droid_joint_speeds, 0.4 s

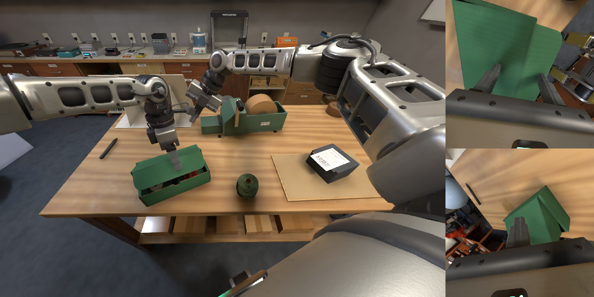R joints 96 35 -104 71 122 -59 -123, 573 -120 198, 12 52 -85, -47 -72 -51, 0. L joints 99 3 -111 69 -62 80 -29, 449 -20 155, -21 0 -98, -98 -2 21, 72. Torso joints 457. Base. Head -24 46. Camera 113 -33 511, 64 -29 -72, -41 -91 0

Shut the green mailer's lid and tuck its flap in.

[-0.43, -0.80, 0.31, -1.31, 0.10, -0.67, -1.51, 1.00, 0.00, 0.00, 0.00, 0.00, 0.00, 0.00, 0.00, 0.34, 0.000, 0.000, 0.000, 0.000, 0.00, 0.00]
